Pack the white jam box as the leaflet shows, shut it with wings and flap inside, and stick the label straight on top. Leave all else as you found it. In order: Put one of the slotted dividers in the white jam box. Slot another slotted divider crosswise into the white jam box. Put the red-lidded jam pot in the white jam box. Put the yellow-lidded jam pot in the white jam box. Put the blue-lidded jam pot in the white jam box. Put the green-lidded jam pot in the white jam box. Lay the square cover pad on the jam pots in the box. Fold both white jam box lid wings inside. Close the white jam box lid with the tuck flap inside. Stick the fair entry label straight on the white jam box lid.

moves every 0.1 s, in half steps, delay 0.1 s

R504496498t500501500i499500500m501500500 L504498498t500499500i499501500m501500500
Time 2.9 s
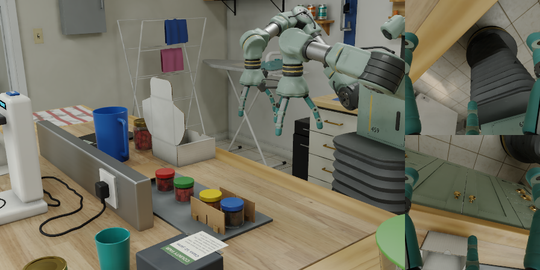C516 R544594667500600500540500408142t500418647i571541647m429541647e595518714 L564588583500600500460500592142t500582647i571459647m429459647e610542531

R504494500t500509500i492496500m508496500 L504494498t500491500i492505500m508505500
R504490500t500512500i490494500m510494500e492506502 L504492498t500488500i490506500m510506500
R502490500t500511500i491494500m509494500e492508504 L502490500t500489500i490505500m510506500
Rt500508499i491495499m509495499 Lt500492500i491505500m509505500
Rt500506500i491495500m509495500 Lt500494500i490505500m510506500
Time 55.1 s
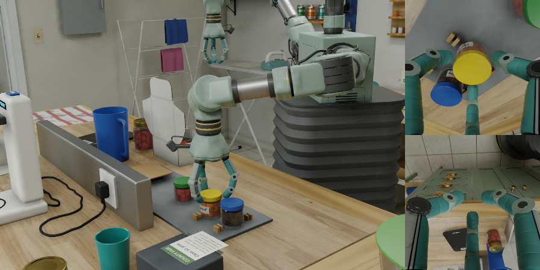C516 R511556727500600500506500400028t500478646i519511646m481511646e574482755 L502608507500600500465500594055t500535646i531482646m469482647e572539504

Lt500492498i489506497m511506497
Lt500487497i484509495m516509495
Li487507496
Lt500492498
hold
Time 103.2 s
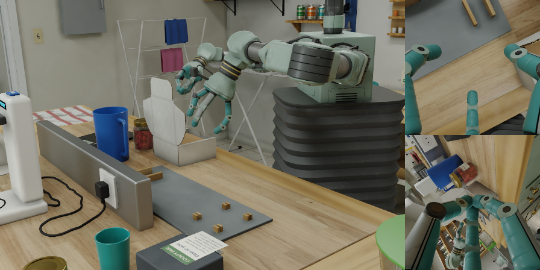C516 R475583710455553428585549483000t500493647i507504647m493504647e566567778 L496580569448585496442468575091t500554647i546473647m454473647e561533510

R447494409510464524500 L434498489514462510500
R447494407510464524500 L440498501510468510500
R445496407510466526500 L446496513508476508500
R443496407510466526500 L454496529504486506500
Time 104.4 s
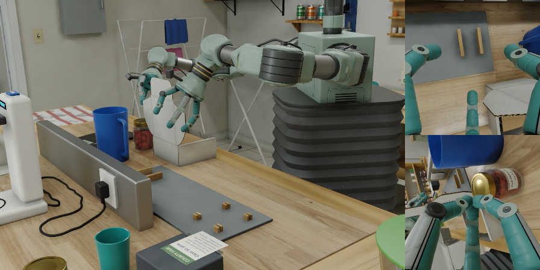C516 R444583661484554417546578542000t500493647i506504648m494504648e519565732 L475580573443581489426455550091t500554647i546473647m454473647e547534521

R467502450508480516500
R477502454506484512500
R491502454506488510500
R507506454504492508500
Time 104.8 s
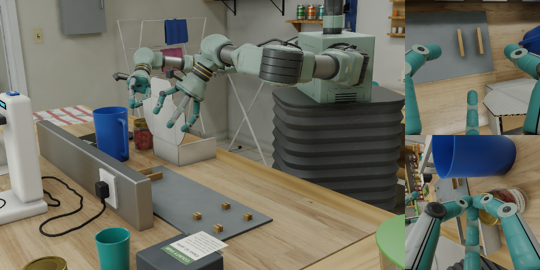C516 R436583651490556418532580551000t500493647i506504648m494504648e512557714 L475580573443581489426455550091t500554647i546473647m454473647e547534521

R517508458
R518508474
hold
hold
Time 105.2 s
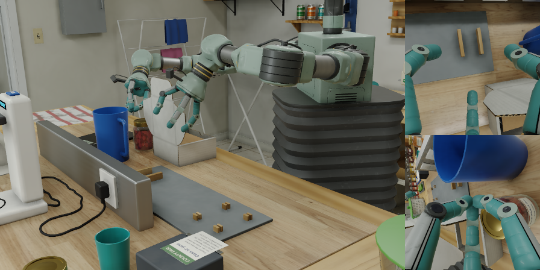C516 R437585643491557419527580553000t500493647i506504648m494504648e511558710 L475580573443581489426455550091t500554647i546473647m454473647e547534520

Rt500504498
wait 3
R506496504 L500496502
Rm505497497 L500496504
hold
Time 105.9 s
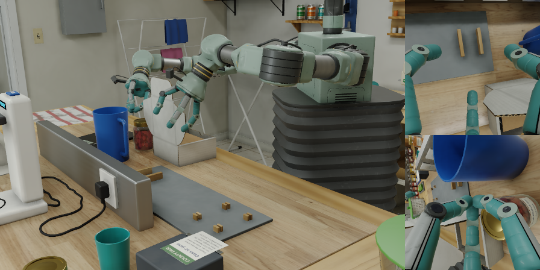C516 R437585643491557419527580553000t500493647i506504648m494504648e511558710 L475580573443581489426455550091t500554647i546473647m454473647e547534520

R506498502
Ri495497497
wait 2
R512496496 L500496508
R522496488 L494498518
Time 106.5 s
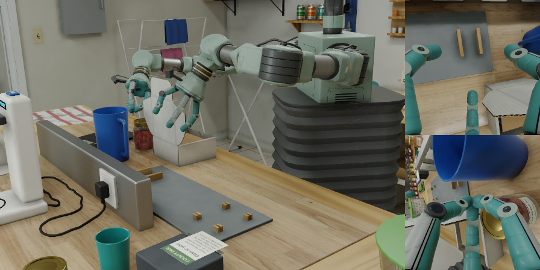C516 R438585643491557419527580553000t500493647i506504647m494504647e511558711 L475580573443581489426455550091t500554647i546473647m454473647e547534521

R530496486 L494498526498500500500
R534498490 L502500528
R534498502 L514500528
R536500512 L524502526
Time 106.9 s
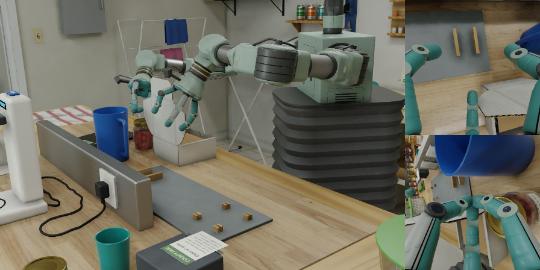C516 R441585641491557419527580553000t500493647i507504647m494504647e513561715 L474580577443581488426455550091t500554647i546473647m454473647e544534524

R538502517 L528502528
R542504517 L530504530
R544506513m505497497 L528506534500502500500m498501500
R548506509t500503498 L525508538502502498500m497502500
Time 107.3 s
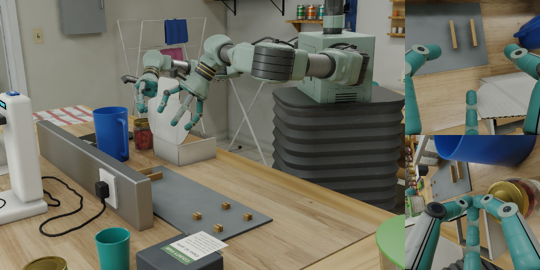C516 R447586644490557419527580553000t500493647i507504648m495504647e515565723 L478581581443581488426455550091t500554647i546473647m456471647e542533525

R548506501m503497498 L519508542504508496500m496503500
R548506495m502497498 L513506546506516492500
R546506491t500503498 L507506546508524488500m495504500
R542506489i494498497 L501504544510530486500m495505500
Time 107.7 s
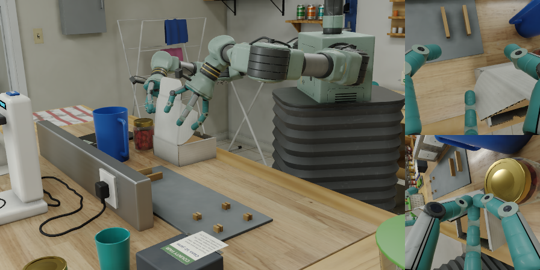C516 R455587646490557419527580553000t500492647i508504648m496504646e519569730 L482582589445583492428457554091t500554647i546473647m456470646e540534528

R540504489m502497498 L499500544512534486500m495505500
R540502487i495498497 L497496544512534486500
R538494487 L495490544512534488500
R536486486 L495486542510530492500m498504500
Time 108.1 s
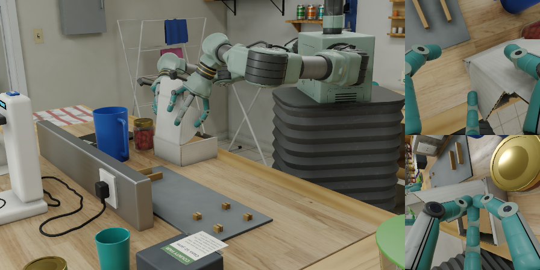C516 R461589644490557419527580553000t500492647i507504647m495504646e522572734 L482583597453588508436459565093t500554647i546473647m452472647e539537528

R530480488 L495484538508528494500t500499500
R526476488 L496484534504524496500m500505500
R524480492 L500488530502520498500t500497500i496502500m504504500
R524490498 L506496528500516500500t500494500i491505500m510505500
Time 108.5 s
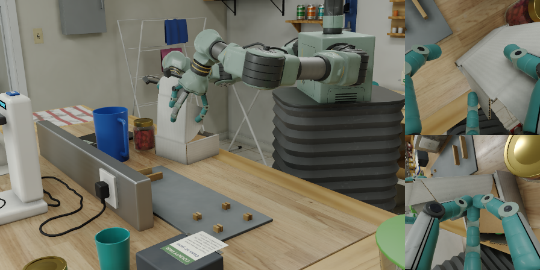C516 R467586642491557419527580553000t500492646i507504647m495505646e522572736 L481581604460589520447459574094t500554647i546473647m450472646e537537530

R522504506t500505498i493496496m505496497 L512506524500512502500t500491499i488507499m514508499
R520514508t500509495i488493492m511493493 L514514520498510502500t500494499i493504499
R518518508t500511494i485491490m514491491 L514520516498508502500t500499500i499500500m505507500
R516522508t500511494 L514524514496506502500t500503500i504498500m501504500
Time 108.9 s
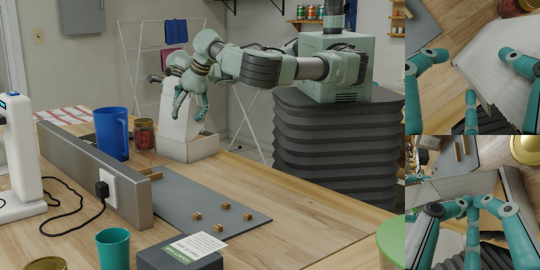C516 R470586642490557419527580553000t500493646i507504647m494504646e524572738 L482582608462589524454459579075t500546646i536479646m459473646e536538532

R514522508 L512526510498506502500t500504501i506497501m498502501
R512524508i485492491 L510528510498504502500t500504500i505497500m496501500
R512522506 L510526508498504502500t500503500i504498500
R512522504t500504499i493497497m505496498 L512528508t500503500i503498500m496501500e496510504
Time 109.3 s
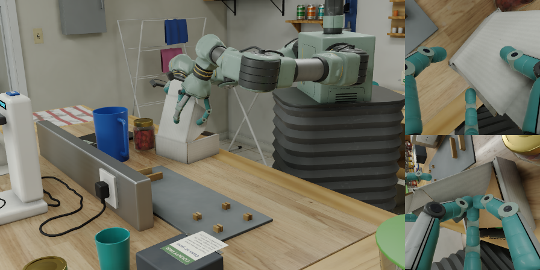C516 R472590644490557419527580553000t500494646i506503646m495504646e526575740 L484586610462589524458460581081t500549647i541476647m459473646e535540532

R510518504t500503499i495497497m504497498 L512522506498502502500
Rt500503499i495497497m504497498 Li502499500
Rt500503498 Lt500501500
hold
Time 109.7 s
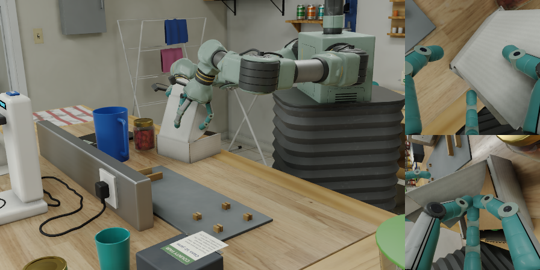C516 R474594644491557419527580553000t500493647i507504647m494504647e528577741 L485589611461589524459460582087t500552646i544475647m456472646e535541532

hold
R502496500500498500500 Li501499500m499501500
R496492500500488500500 L508496502496490500500
R492486498500476500500 L510488500496480500500
R488480498500472500500 L512480500498474500500
